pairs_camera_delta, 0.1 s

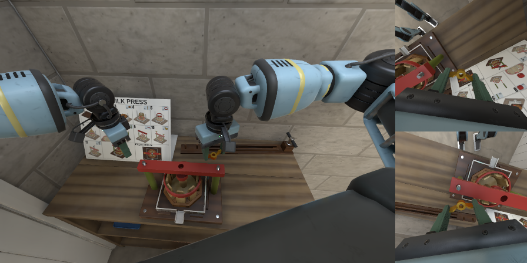R 53 69 482, 0 70 71, -92 28 -29, 51. L -254 58 514, -1 70 71, -69 -52 51, 51. Base. Head -16 45. Camera 619, 0 -71 -71

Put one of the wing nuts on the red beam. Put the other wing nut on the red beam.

R: position x=+10 y=+10 z=-34 rotation rx=-0.5 ry=-4.2 rz=-4.2 grip=-10 | L: position x=+29 y=+2 z=-23 rotation rx=+0.0 ry=-16.3 rz=-17.0 grip=-10
